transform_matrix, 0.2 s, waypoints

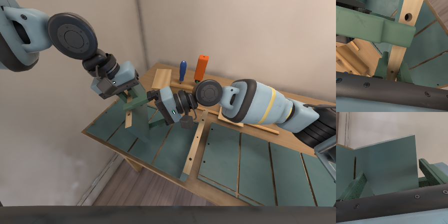R 427 87 170, -17 92 -34, -6 34 94, 109. L 484 106 180, 6 -34 -94, -17 92 -35, 18. Base. Head 0 50. Camera 221 0 446, 64 0 -77, 0 -100 0
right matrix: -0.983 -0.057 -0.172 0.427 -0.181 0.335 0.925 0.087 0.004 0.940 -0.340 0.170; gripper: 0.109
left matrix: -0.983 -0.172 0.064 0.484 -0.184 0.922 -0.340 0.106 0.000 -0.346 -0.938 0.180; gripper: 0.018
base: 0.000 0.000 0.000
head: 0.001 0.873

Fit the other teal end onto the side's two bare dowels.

right matrix: -0.983 -0.054 -0.175 0.435 -0.183 0.333 0.925 0.043 0.008 0.941 -0.337 0.184
left matrix: -0.983 -0.172 0.065 0.484 -0.184 0.922 -0.342 0.108 -0.001 -0.348 -0.938 0.180; gripper: 0.000
